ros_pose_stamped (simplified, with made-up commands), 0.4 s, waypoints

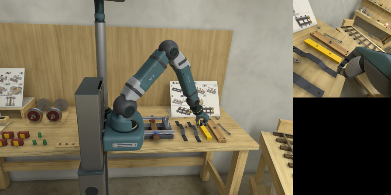R 539 237 118, -12 27 -96, 99 0 -12, 0, tips 14 41 123, 18 52 125, 7 44 68. Base. Camera 53 -922 781, 11 92 -37, 99 -10 4
pose: {position: {x: 0.5388, y: 0.2369, z: 0.1182}, orientation: {x: -0.706, y: -0.692, z: -0.053, w: 0.140}}
gripper: {position: 0.0000}
thumb: {thumb_x: 0.0143, thumb_y: 0.0409, thumb_z: 0.1232}
index: {index_x: 0.0175, index_y: 0.0522, index_z: 0.1254}
middle: {middle_x: 0.0066, middle_y: 0.0439, middle_z: 0.0683}
base: {forward: 0.0000, left: 0.0000, turn_left: 0.000}

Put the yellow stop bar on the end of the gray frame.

pose: {position: {x: 0.5644, y: 0.2684, z: 0.1031}, orientation: {x: -0.702, y: -0.693, z: -0.080, w: 0.142}}
gripper: {position: 0.0107}
thumb: {thumb_x: 0.0143, thumb_y: 0.0229, thumb_z: 0.1242}
index: {index_x: 0.0155, index_y: 0.0712, index_z: 0.1274}
middle: {middle_x: 0.0066, middle_y: 0.0439, middle_z: 0.0723}
base: {forward: 0.0002, left: 0.0000, turn_left: 0.000}
